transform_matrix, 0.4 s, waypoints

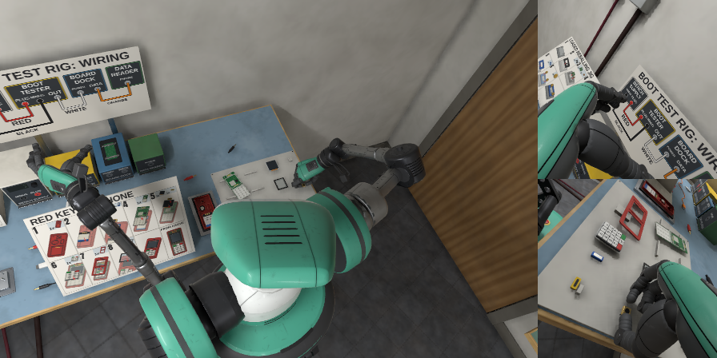R 314 -438 5, 1 1 -100, 28 96 2, 6, tips 17 32 106, 18 62 108, 6 43 74, -10 40 66, -22 39 60. L 541 239 460, 86 -44 -27, -47 -88 -4, 96, tips 15 12 123, 21 -106 124, 4 -106 125, -13 -107 122, -28 -104 102. Base. Camera -147 215 1326, 36 -36 -86, -56 -82 11
right matrix: -0.960 0.279 0.006 0.314 0.279 0.960 0.014 -0.438 -0.002 0.015 -1.000 0.005; gripper: 0.006; thumb: 0.017 0.032 0.106; index: 0.018 0.062 0.108; middle: 0.006 0.043 0.074; ring: -0.010 0.040 0.066; little: -0.022 0.039 0.060
left matrix: 0.218 -0.466 0.858 0.541 -0.157 -0.884 -0.440 0.239 0.963 -0.038 -0.265 0.460; gripper: 0.096; thumb: 0.015 0.012 0.123; index: 0.021 -0.106 0.124; middle: 0.004 -0.106 0.125; ring: -0.013 -0.107 0.122; little: -0.028 -0.104 0.102
base: 0.000 0.000 0.000

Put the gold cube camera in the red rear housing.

right matrix: -0.961 0.277 0.009 0.314 0.277 0.961 0.011 -0.438 -0.006 0.013 -1.000 0.005; gripper: 0.000; thumb: 0.017 0.037 0.106; index: 0.018 0.054 0.108; little: -0.021 0.039 0.059
left matrix: 0.218 -0.464 0.859 0.540 -0.156 -0.885 -0.439 0.239 0.963 -0.038 -0.265 0.460
